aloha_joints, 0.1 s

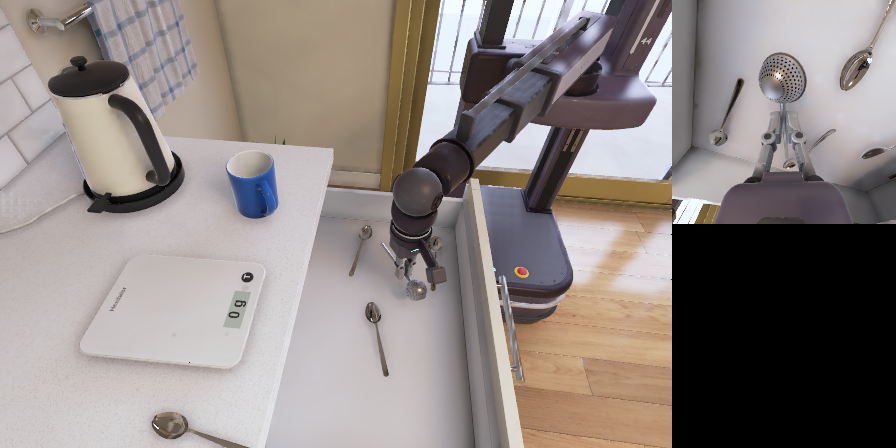R joints 33 127 154 0 -90 -63, 689 -412 814, 0 0 -100, 50 -86 0, 4. Torso joints 509. Camera 1169 -467 1415, -70 -10 -71, -14 99 -1
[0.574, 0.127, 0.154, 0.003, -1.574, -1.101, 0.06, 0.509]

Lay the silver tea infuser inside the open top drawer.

[0.574, 0.127, 0.154, 0.004, -1.574, -1.102, 0.00, 0.482]
